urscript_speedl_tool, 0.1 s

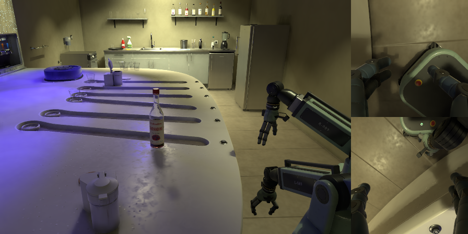R 457 525 1158, 0 100 0, -68 0 -73, 126, tips 0 -75 146, 12 74 147, -12 74 147. L 439 887 1056, -2 99 14, 100 3 -9, 59, tips 0 39 146, 12 -38 147, -12 -38 147. Camera 1477, 0 34 94, 100 0 0

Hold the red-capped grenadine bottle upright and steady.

speedl(in_tool([0.000, -0.001, -0.111, 0.00, 0.00, 0.00]), a=5) # right
rq_move(0) # right
set_thumb([0.000, 0.000, 0.000]) # right
set_index([0.000, 0.000, 0.000]) # right
set_middle([0.000, 0.000, 0.000]) # right
speedl(in_tool([0.022, -0.004, -0.112, 0.00, 0.00, 0.00]), a=5) # left
rq_move(135) # left
set_thumb([0.000, 0.000, 0.000]) # left
set_index([0.000, 0.000, 0.000]) # left
set_middle([0.000, 0.000, 0.000]) # left
